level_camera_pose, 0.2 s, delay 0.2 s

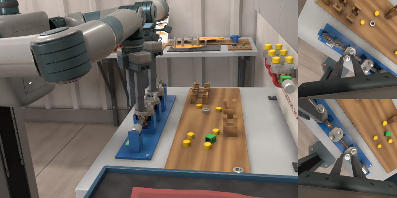R -59 351 982, 0 100 0, 53 0 -85, 32. L -19 353 1169, 0 100 0, 53 0 -85, 32. Camera 447, -2 33 95, 100 6 0
R485588496500600500553500415032 L495588542500600500553500415032

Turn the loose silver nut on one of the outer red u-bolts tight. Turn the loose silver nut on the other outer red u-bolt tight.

R485588496500600500501500400000 L495588543500600500502500400001
